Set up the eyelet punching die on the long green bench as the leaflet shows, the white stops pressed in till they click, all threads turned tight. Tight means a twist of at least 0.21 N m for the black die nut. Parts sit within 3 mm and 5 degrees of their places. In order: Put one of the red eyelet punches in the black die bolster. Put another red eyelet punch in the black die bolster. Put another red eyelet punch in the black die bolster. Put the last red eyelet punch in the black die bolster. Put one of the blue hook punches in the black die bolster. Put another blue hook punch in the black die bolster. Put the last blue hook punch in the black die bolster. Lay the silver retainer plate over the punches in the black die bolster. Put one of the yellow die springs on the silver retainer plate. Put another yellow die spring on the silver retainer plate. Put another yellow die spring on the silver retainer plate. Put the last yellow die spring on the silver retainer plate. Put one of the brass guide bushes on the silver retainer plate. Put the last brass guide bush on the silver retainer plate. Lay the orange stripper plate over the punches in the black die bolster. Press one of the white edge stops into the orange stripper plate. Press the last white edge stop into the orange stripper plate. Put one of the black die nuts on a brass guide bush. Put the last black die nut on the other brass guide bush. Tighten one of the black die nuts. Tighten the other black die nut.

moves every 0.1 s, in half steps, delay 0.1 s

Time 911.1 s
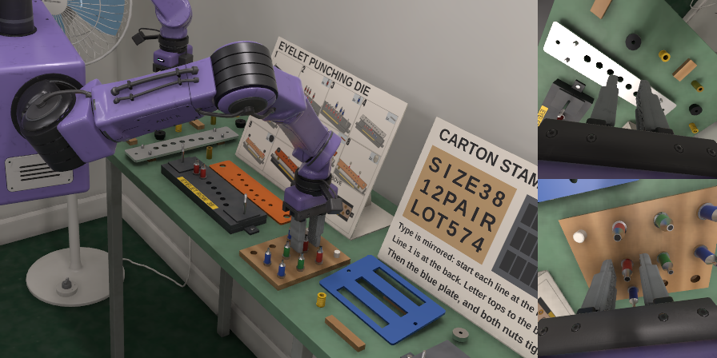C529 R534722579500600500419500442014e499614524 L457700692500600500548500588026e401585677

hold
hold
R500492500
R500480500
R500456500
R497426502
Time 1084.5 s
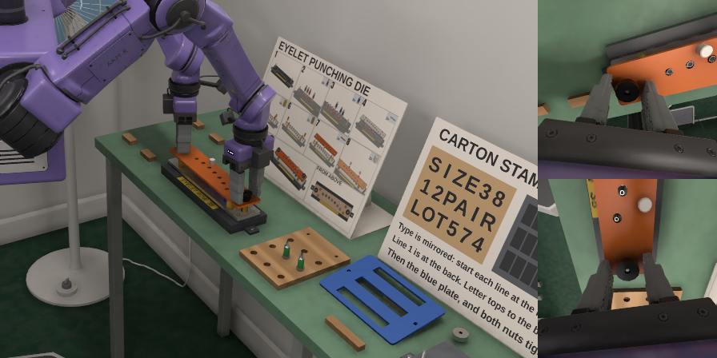C529 R504712604500600500557500582039e471598554 L467712655500600500535500406039e418619712

R500500500500370500500 L500500500501368502500
R500500500500370500500e532532449 L500500500500370500500e508466479
R500500500500370500500 L500498500500370500500
R500500500500370500500 L497500499500370500500
R500500500500370500500e528540454 L500500500498370501500e508462471
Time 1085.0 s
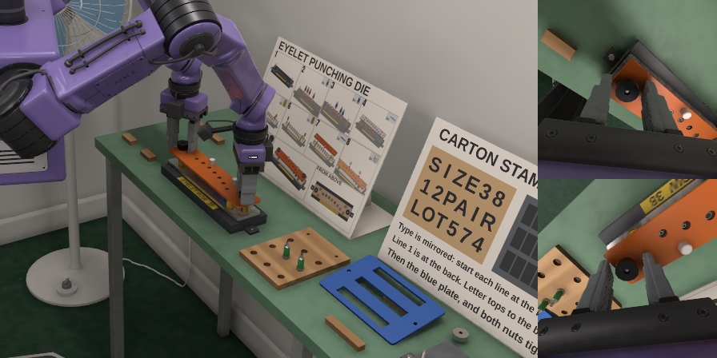C529 R504712604500600500472500596039e477603545 L467712655501600500595499468039e420613709

R500500500500370500500 L500500500498370501500
R500500500500370500500 L500500500500368500500e506464468
R500500500500370500500 L500500500501368502500
R499500498500370500500e518542465 L498500501501370502500
R499500498500370500500 L500498500500370500500
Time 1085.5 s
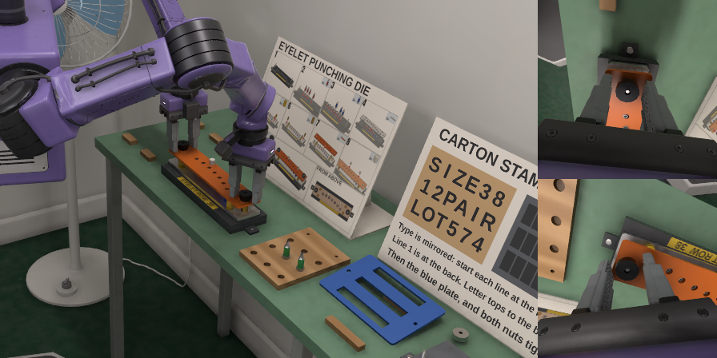C529 R504712604500600500405500530039e482612537 L467712655500600500579500561039e421604701

R499500498500370500500e516544469 L500498500500370500500e508456448
R500500500500370500500 L500500500500370500500
R500500500500370500500 L500500500500370500500e507462444
R501500502500370500500 L500500500500370500500
R500500500502370499500e509540480 L500500500500370500500
